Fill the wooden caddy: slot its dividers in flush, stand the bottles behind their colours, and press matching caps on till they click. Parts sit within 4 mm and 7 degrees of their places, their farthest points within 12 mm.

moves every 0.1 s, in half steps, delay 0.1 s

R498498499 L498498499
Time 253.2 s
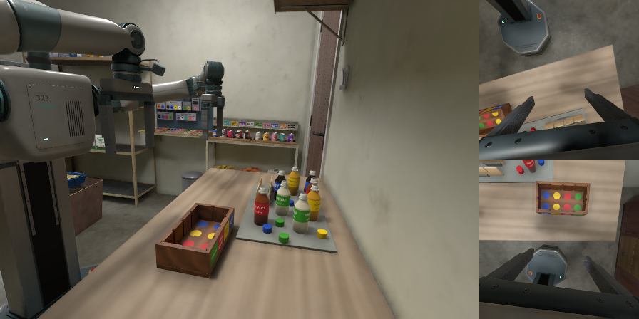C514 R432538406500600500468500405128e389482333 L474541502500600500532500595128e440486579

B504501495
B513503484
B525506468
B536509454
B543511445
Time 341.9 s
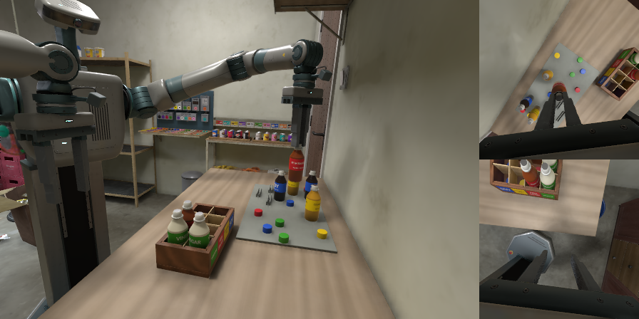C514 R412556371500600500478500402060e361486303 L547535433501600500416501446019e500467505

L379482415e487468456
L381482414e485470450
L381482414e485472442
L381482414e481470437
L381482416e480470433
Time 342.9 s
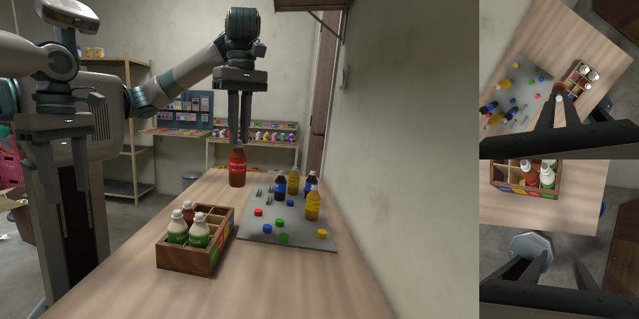C514 R412556371500600500478500402060e362486303 L497528396501600500416501446019e491452481

L402514431e475494422
L431528452e485506442
L461534474e497512463
L483530492e503514480
L494520500
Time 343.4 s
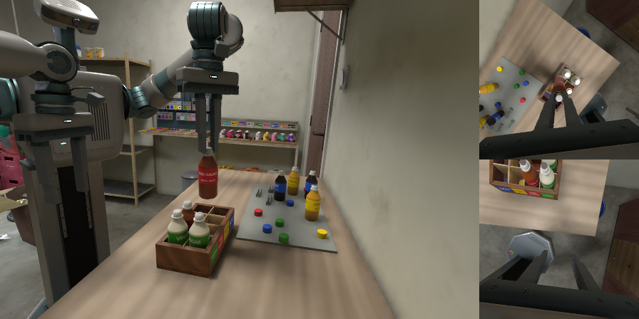C514 R412556371500600500478500402060e361486303 L484533386501600500416501446019e487451470

hold
L499504502
hold
hold
L499498502
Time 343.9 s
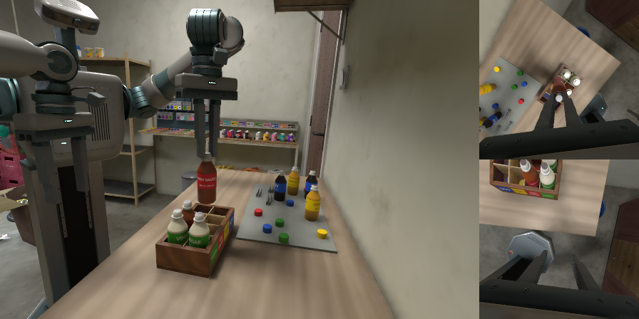C514 R412557371500600500478500402060e361486303 L484535386500600500416500446019e488452470

hold
hold
hold
hold
L499498504
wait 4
L500514500
L502536499501502502500
L502568499
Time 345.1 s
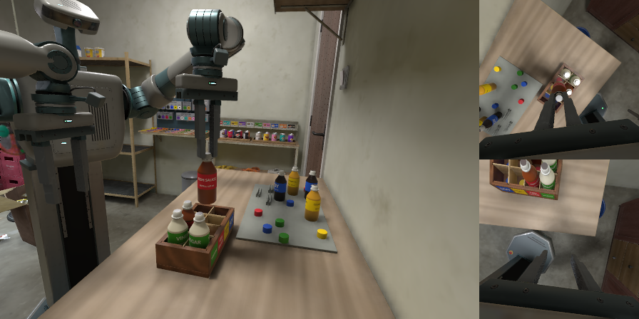C514 R412556371500600500478500402060e361486303 L484536386500600500416500446019e488453470

L502590499
L501594502500500500500
L499586502
L497580503e513538481
L497578503e511536480
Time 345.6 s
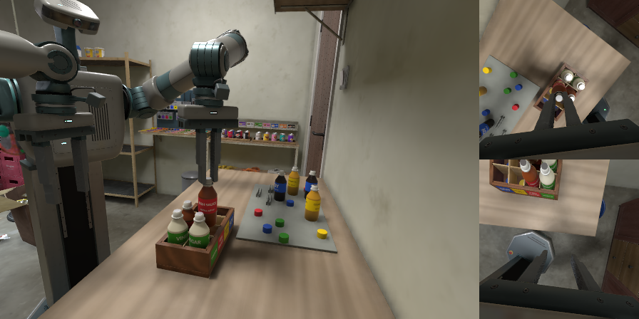C514 R412557371500600500478500402060e361486303 L485553386500600500415500447019e492462467

L499570502
L501556502
L499540502
L499526502500500500516
hold
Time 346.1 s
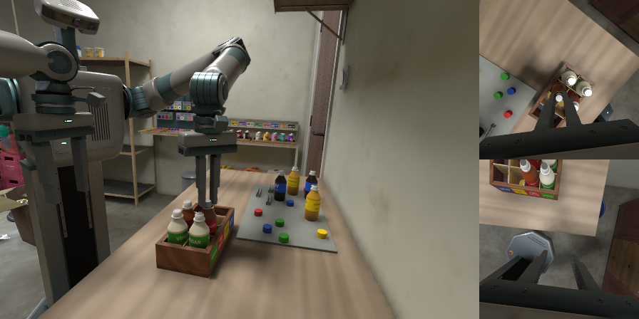C514 R412557371500600500478500402060e361486303 L485566386500600500415500447019e493467464

hold
hold
hold
hold
hold
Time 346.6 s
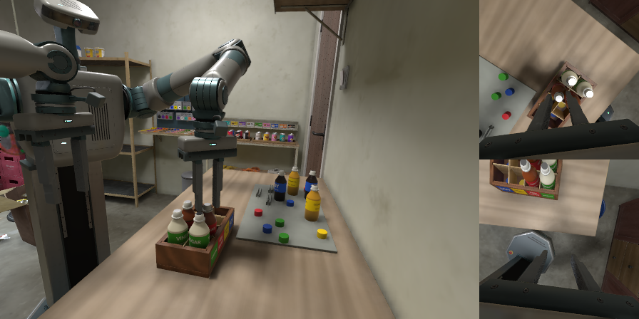C514 R412557371500600500478500402060e361486303 L485567386500600500415500447035e494467464

L499482502
L504466505
L526444517
L554436534
L586448552
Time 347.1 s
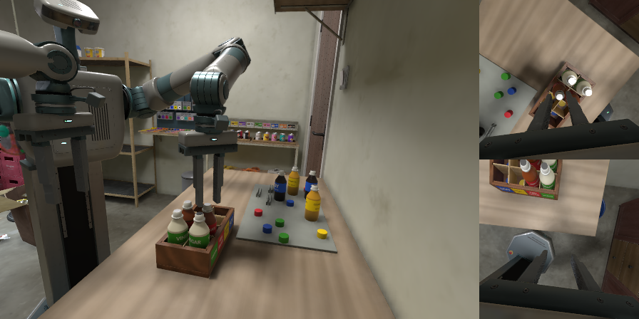C514 R412557371500600500478500402060e361486303 L485563386500600500415500447035e493465466

L610468568
L625486576e527520571
L630494578e525522570
L630496578
L630496578499500498500
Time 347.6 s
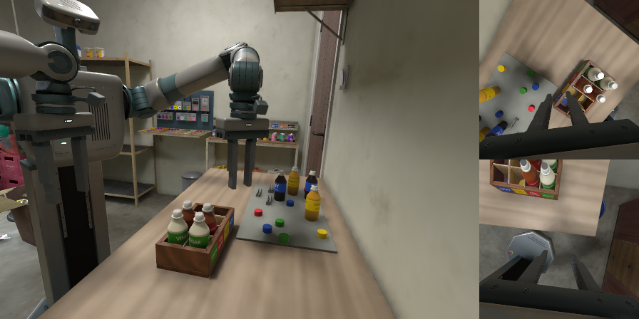C514 R412557371500600500478500402060e361486303 L509557400499600500415499447035e499467483

L632496578
L632496580
L632496578
L630496578e513532521
L630496578e511530509
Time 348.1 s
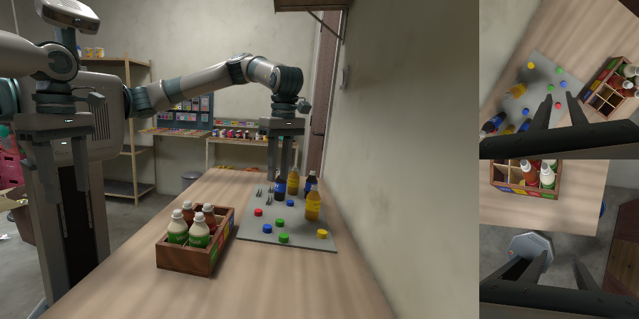C514 R412556371500600500478500402060e361486303 L536556415499600500415499447035e503474493

L630496578
L622506574
L611518565
L579532548
L546538528
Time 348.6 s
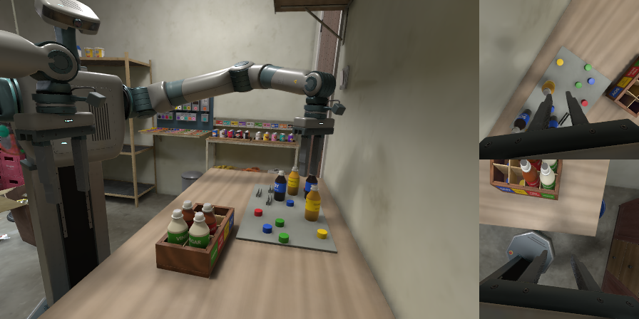C514 R412556371500600500478500402060e361486303 L562558430499600500415499447035e505481493

L518532511
L505522503
L498510501
L496504501
hold
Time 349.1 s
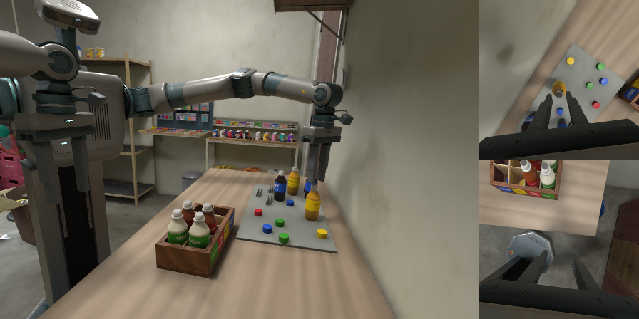C514 R412556371500600500478500402060e361486303 L566563432500600500415500447035e506484492

hold
L498498501
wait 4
L496498499
hold
hold
hold
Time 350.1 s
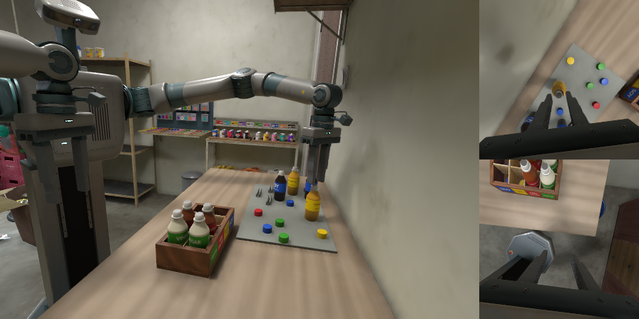C514 R412556371500600500478500402060e361486303 L566564432500600500415500447035e506485492

L498506499
L498514499
L498522501
L498524501
L497518503
hold
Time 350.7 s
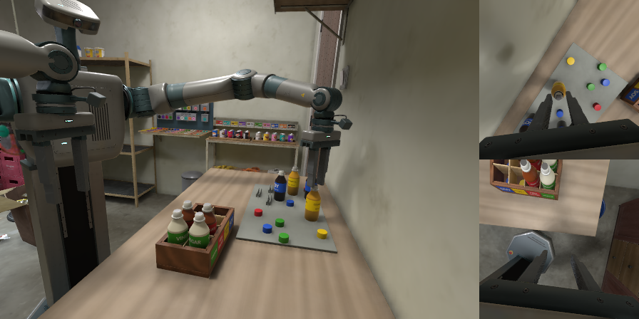C514 R412556371500600500478500402060e361486303 L566567432500600500415500447035e506486492

hold
L498498501500500500465
hold
hold
hold
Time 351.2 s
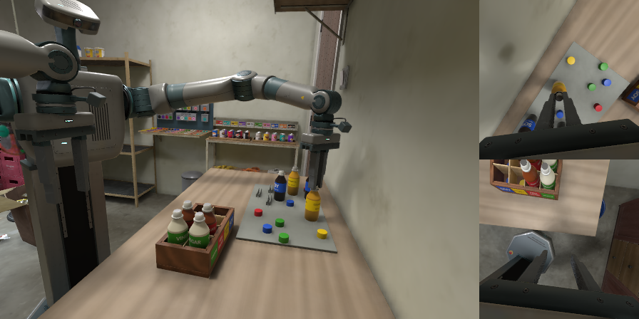C514 R412556371500600500478500402060e361486303 L566568432500600500415500447019e506487492

L496494501
L496482501
L494464500
L482432497
L464408490
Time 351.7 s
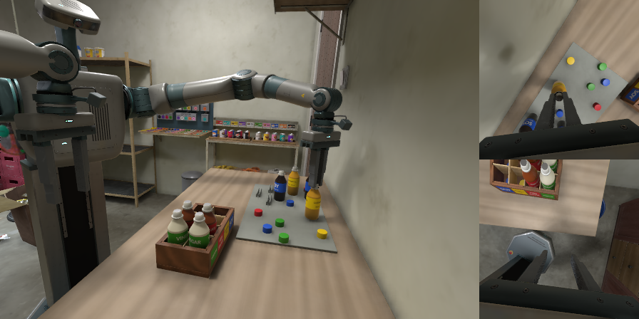C514 R412556371500600500478500402060e361486303 L565564432500600500415500447019e506485493

L431406479e484436515
L399422468e482434522
L375440460e481436520
L364448457
L360452456
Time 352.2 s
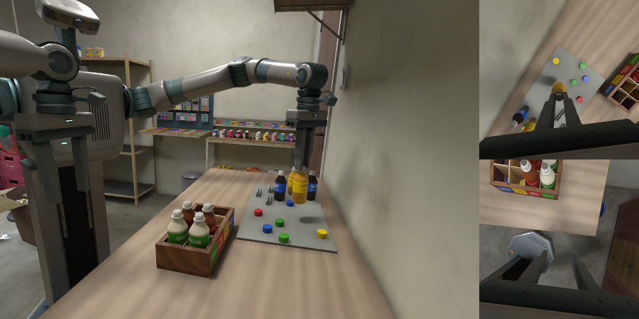C514 R412556371500600500478500402060e361486303 L547549425501600500415501447019e502471498

L360454456
L358454457
L359454454
L359454454e476450476
L359454454
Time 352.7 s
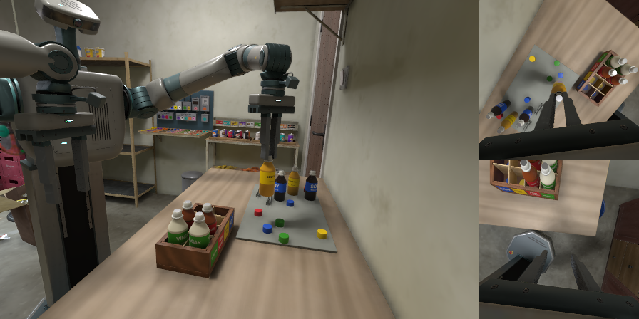C514 R412556371500600500478500402060e361486303 L519540416500600500415500447019e498461499

L359454454
L360454456
L360456456
L362458457e464450450
L367470458
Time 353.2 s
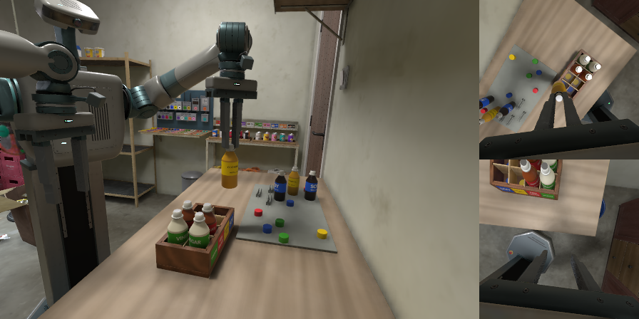C514 R412556371500600500478500402060e362486303 L491532407500600500415500447019e491450491

L378486461
L410510472
L447526484
L478528496
L494520502
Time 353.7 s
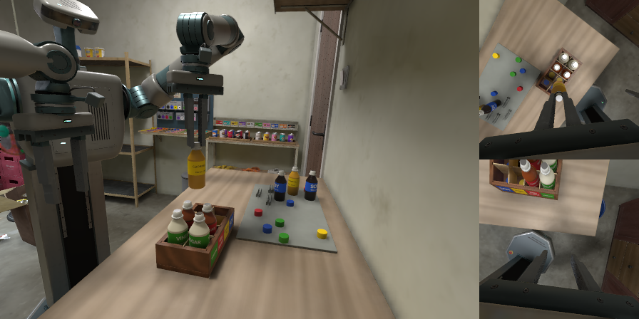C514 R412557371500600500478500402060e362486303 L474533401500600500415500447019e488446484

L497510503
hold
hold
hold
hold
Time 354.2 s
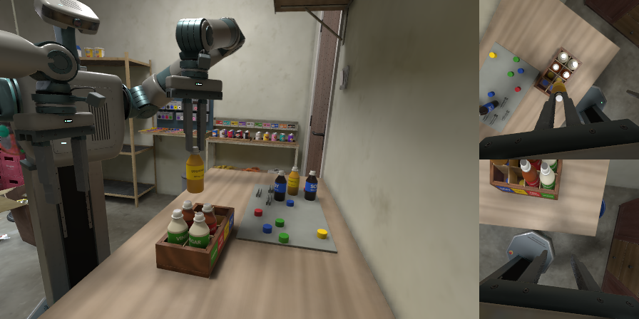C514 R412556371500600500478500402060e361486303 L474535401500600500415500447019e488447483

L501498502
hold
L501498504
L501498504
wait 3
L499516502
L499536502
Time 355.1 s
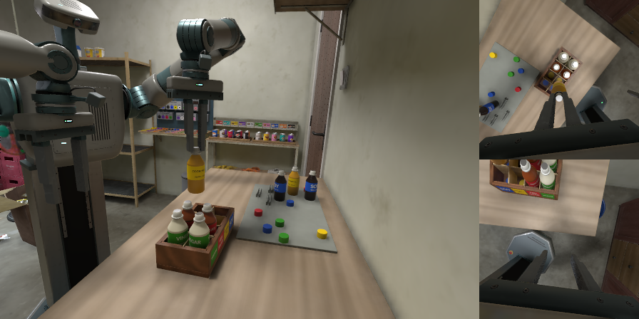C514 R412556371500600500478500402060e361486303 L475535402500600500415500447019e488447483

L499568502500498500500
L498590501e517536474
L498594501
L499588502
L499580502
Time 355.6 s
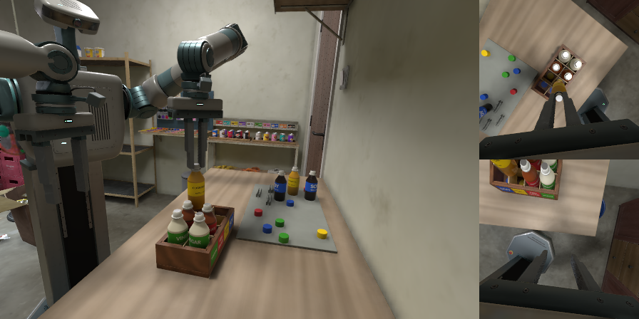C514 R412557371500600500478500402060e361486303 L475548402500600500416500446019e491452480

L497578503
L497568503
L499556502
L498538501
L498526501500500500516
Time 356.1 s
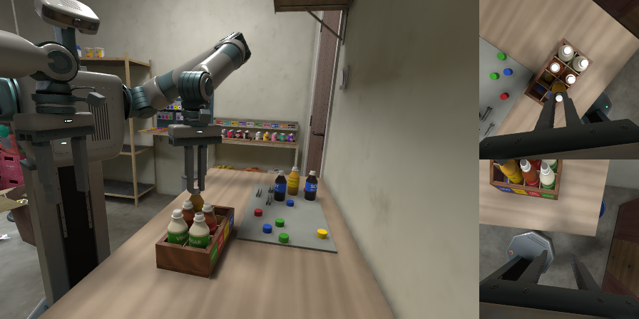C514 R412556371500600500478500402060e361486303 L475564402500600500416500446019e494459476

L498514501
L499506502
hold
hold
hold
